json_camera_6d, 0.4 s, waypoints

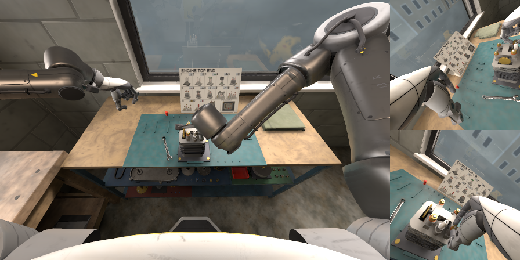R 29 14 583, 0 62 79, 9 -78 61, 3, tips 17 36 122, 19 64 123, 7 47 71, -11 44 63. L -286 -107 571, 0 64 77, -58 62 -52, 13, tips 16 -30 123, 18 -72 124, 7 -47 80, -11 -44 71. Base. Head 0 50. Camera 667, 0 -64 -77
{"right": {"position": [0.029, 0.014, 0.583], "rotation": [-0.996, -0.074, 0.055, 0.092, -0.784, 0.613], "gripper": 0.003, "thumb": [0.017, 0.036, 0.122], "index": [0.019, 0.064, 0.123], "middle": [0.007, 0.047, 0.071], "ring": [-0.011, 0.044, 0.063]}, "left": {"position": [-0.286, -0.107, 0.571], "rotation": [0.814, 0.445, -0.373, -0.580, 0.624, -0.523], "gripper": 0.013, "thumb": [0.016, -0.030, 0.123], "index": [0.018, -0.072, 0.124], "middle": [0.007, -0.047, 0.080], "ring": [-0.011, -0.044, 0.071]}, "base": [0.000, 0.000, 0.000], "head": [-0.001, 0.873]}

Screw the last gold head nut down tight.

{"right": {"position": [0.029, 0.014, 0.584], "rotation": [-0.918, 0.297, -0.263, -0.396, -0.727, 0.561], "gripper": 0.010, "thumb": [0.017, 0.032, 0.123], "index": [0.019, 0.067, 0.123], "middle": [0.007, 0.047, 0.071], "ring": [-0.011, 0.044, 0.063]}, "left": {"position": [-0.286, -0.107, 0.571], "rotation": [0.815, 0.445, -0.373, -0.580, 0.624, -0.524], "gripper": 0.013, "thumb": [0.016, -0.030, 0.123], "index": [0.018, -0.072, 0.124], "middle": [0.007, -0.047, 0.080], "ring": [-0.011, -0.044, 0.071]}, "base": [0.000, 0.000, 0.000], "head": [-0.001, 0.873]}
